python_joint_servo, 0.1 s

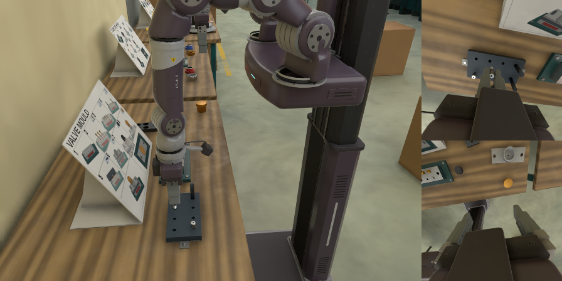R joints 29 -1 24 130 0 28 -29, 276 -307 317, 0 0 -100, 0 -100 0, 94. L joints 17 51 23 102 5 3 -23, 388 289 91, 1 0 -100, -2 -100 0, 12. Torso joints 848. Base. Camera 337 967 658, -6 -86 -51, -100 8 -2
right.servo_j([0.505, -0.022, 0.410, 2.269, 0.000, 0.486, -0.504])
right.gripper.move(0.094)
left.servo_j([0.300, 0.886, 0.403, 1.784, 0.088, 0.056, -0.404])
left.gripper.move(0.012)
torso.move(0.848)
base.move(0.000, 0.000, 0.000)

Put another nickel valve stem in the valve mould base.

right.servo_j([0.505, -0.021, 0.410, 2.268, 0.001, 0.486, -0.505])
left.servo_j([0.210, 0.774, 0.412, 1.902, 0.100, 0.048, -0.327])
left.gripper.move(0.000)
